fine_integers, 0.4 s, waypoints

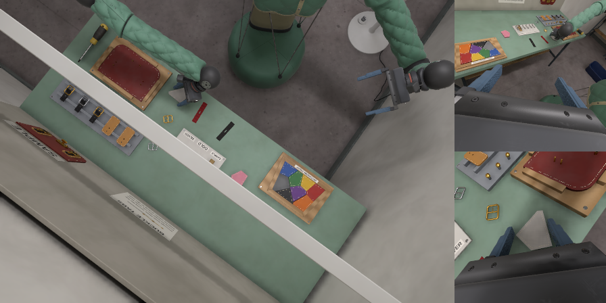R 598 -420 19, 23 -66 -71, -94 -33 0, 69. L 589 262 295, 26 -80 -54, -93 -35 7, 110. Base. Camera 908 -179 1259, -8 0 -100, -12 99 1
59798,-42016,1938,20861,-14807,8573,6899,58852,26247,29491,19438,-12838,9999,11000,0,0,0

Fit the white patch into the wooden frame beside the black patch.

59793,-42015,1967,20864,-14804,8565,5767,58880,26230,29478,19440,-12841,10001,11000,4,1,-2
